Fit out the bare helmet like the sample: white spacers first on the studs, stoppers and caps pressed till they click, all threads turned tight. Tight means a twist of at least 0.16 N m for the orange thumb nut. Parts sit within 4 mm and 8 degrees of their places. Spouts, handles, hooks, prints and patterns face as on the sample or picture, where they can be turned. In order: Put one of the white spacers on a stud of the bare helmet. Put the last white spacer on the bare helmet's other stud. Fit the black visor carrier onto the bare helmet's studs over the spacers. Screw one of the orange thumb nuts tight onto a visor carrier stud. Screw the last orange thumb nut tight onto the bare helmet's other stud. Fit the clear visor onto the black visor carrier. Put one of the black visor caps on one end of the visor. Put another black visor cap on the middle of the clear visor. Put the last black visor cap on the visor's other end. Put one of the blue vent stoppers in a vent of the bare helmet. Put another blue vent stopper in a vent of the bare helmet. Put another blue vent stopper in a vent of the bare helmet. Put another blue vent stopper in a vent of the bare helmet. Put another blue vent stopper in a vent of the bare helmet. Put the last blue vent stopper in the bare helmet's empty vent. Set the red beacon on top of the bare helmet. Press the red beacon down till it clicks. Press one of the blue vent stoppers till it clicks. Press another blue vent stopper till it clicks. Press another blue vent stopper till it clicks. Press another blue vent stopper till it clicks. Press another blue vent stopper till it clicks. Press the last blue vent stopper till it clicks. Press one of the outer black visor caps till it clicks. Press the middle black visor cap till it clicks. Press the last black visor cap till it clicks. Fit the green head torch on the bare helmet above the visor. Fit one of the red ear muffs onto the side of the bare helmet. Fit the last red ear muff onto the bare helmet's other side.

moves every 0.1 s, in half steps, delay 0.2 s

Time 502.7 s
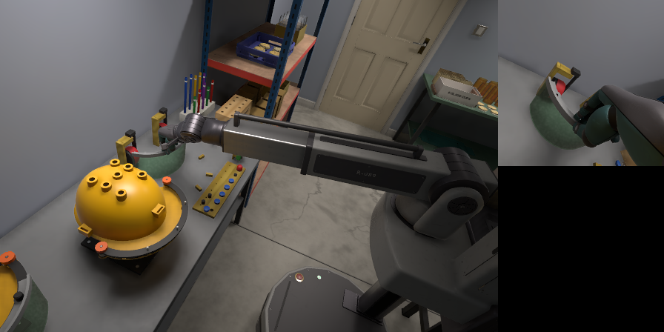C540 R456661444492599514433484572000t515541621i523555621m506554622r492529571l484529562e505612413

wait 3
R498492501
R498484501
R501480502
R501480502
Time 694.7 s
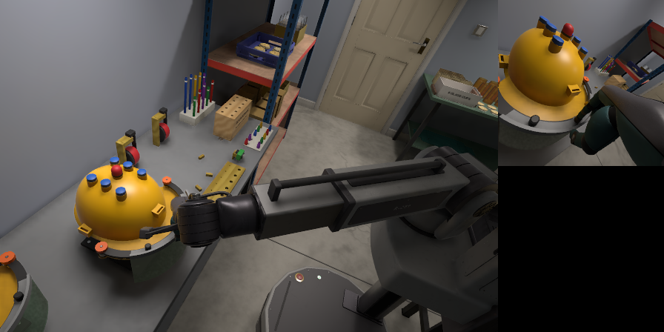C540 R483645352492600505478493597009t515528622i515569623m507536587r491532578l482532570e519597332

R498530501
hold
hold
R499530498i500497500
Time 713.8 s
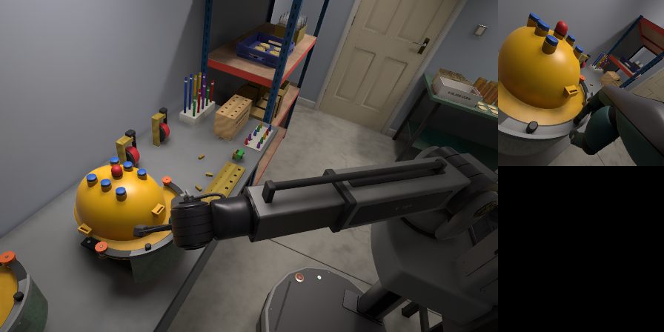C540 R482645353492599507486492599008t515528622i515566622m506536587r492531578l482533570e516597331

hold
R497532499
R499532498i500502501
R499532498i500502500
R499532498i500502500
hold
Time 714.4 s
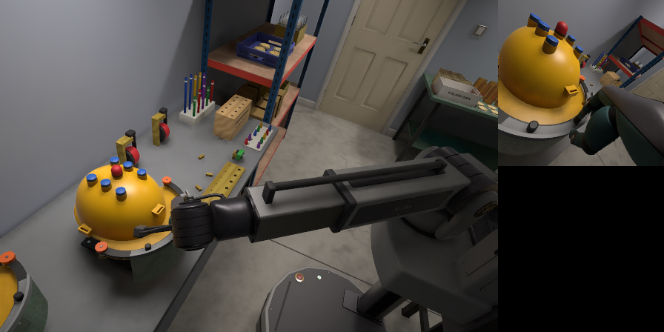C540 R482645352492599507486492599008t515528622i515567623m506536587r492531578l482533570e517597330

R500532500
R499532498
Ri500499500
R500532500
hold
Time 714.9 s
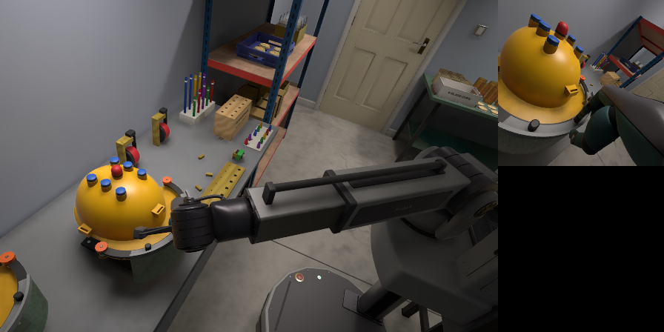C540 R483645352492599507486492599009t515528622i515569623m506536587r492531578l482533570e517597330

hold
R500522500t500504500i501495500
R500510500t500505500i501494499
R501496502t500505500
R501486502495502499500t500505500
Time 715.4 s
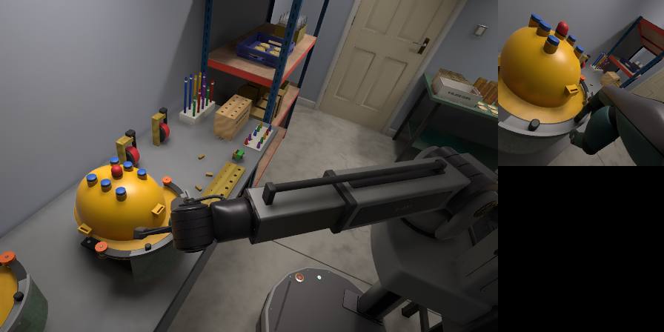C540 R483645352492599507486492599007t515530622i515569623m506536587r492531578l482533570e517596330

R499486505495512499500t499504500i500499500
R499490510494522497500t500504500i500502501
R496496514494530497500t500504500i500507501
R496498516494534497500t500504500
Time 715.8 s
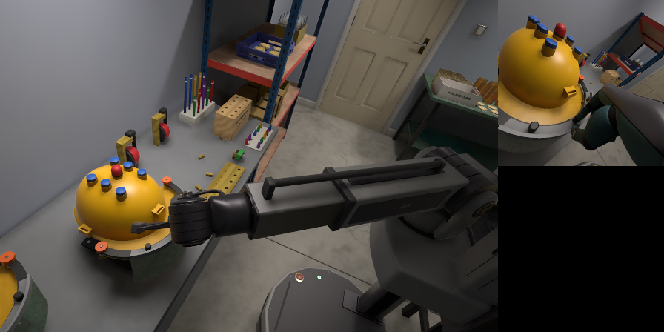C540 R482642352494600504492495600000t515536622i516564622m506536587r492531578l482533570e514593331

R496502516492536495500t500504500
R496504516492536495500t499504500i499501500
R495504515494532497500t499505500
R495504512494528497500t500503498i500494499m500500499r500500499
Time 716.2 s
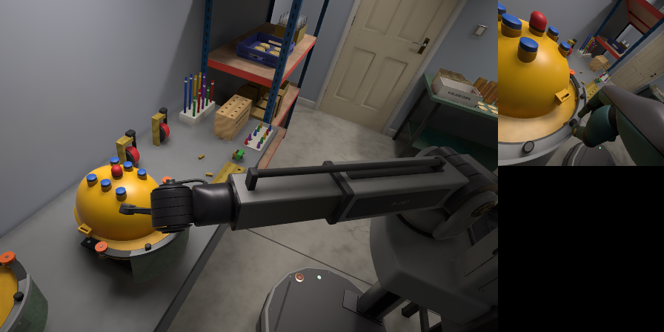C540 R482642355497600500518501598000t515539622i516570623m506536587r492531578l482533570e505592335

R499504510496522498500t500505497i501491499m500498496r500499496l501499498
R501502509499516498500t500504499i501496499m500499500r499500500l500500501
R499502505t499502501i500499500
Ri500498500
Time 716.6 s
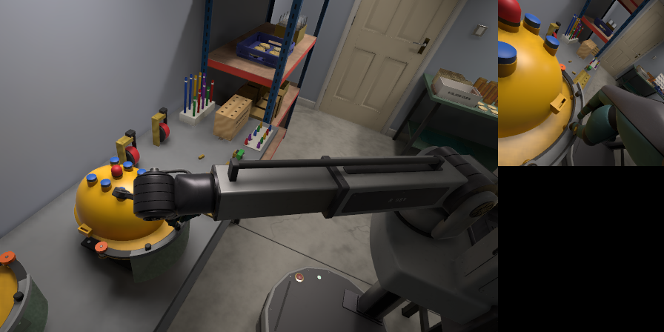C540 R482643357498600497537503593000t516542621i516563622m506536586r492531577l482532569e499592338

Ri500496499
Rt500504499i501495499
Rl501500500
R501500502i500504501
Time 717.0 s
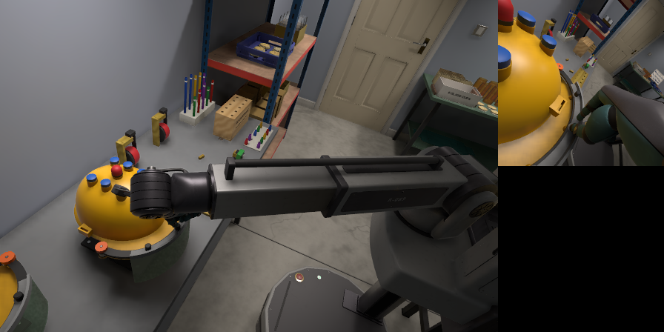C540 R481643357499600497539503592000t515540623i516561622m506537587r491531579l481532571e499592338

R503502501i499504501
hold
R501504502i500497500
Ri500496499
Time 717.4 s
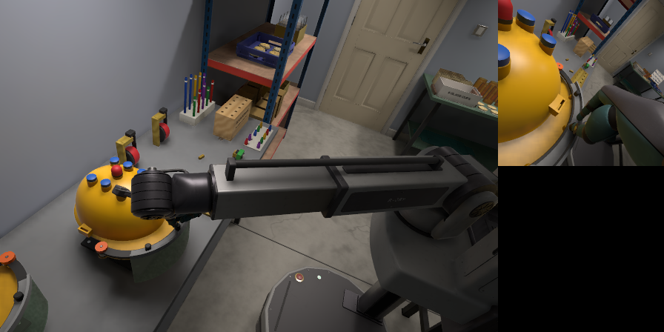C540 R482643357499600497539503592000t516540623i516563622m506537587r491531579l482532570e499592338

Ri501495499
hold
Ri500499500
Ri500499500
R500500500i500498500
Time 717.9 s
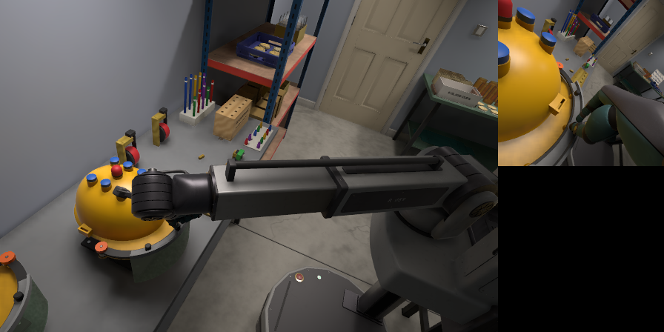C540 R482643357499600497539503592000t516540623i517558621m506537587r491531579l482532570e499592338

R499500498i500496499
R500502500i501496499
R499504503t499506498m500499499r500500499
R499506503t500508497i501497499m501498496r501499496l501500498
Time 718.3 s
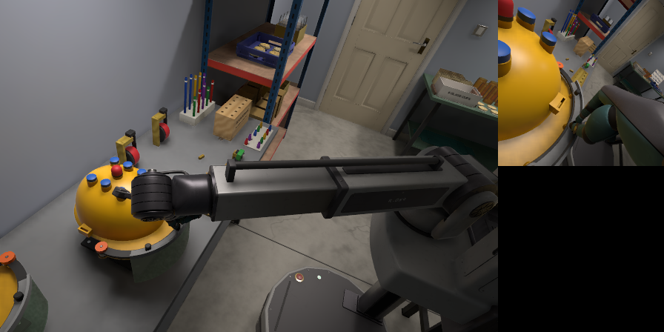C540 R482644356499600497539503592000t516540623i517554621m506537587r491531579l482532570e499593337

R499506503i500497499l501499496
R499506503m501498496r500499496
R499508503t500511496i501494498m500498496r500499496l501500497
R499512503l501500499
